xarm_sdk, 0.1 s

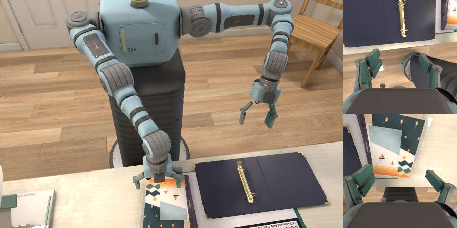R 523 1 99, 0 0 -100, 0 -100 0, 120. L 363 379 174, 30 -17 -94, -11 -98 14, 93. Camera 948 -37 928, -66 12 -75, 15 99 2
right.set_servo_cartesian([522.9, 0.8, 99.2, -180.0, 0.1, -0.2])
right.set_gripper_position(850)
left.set_servo_cartesian([362.6, 378.6, 173.8, 171.3, -18.4, -3.4])
left.set_gripper_position(661)

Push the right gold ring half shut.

right.set_servo_cartesian([522.9, 0.7, 98.6, -180.0, 0.1, -0.2])
left.set_servo_cartesian([378.7, 369.9, 151.5, 171.6, -22.4, -4.5])
left.set_gripper_position(623)
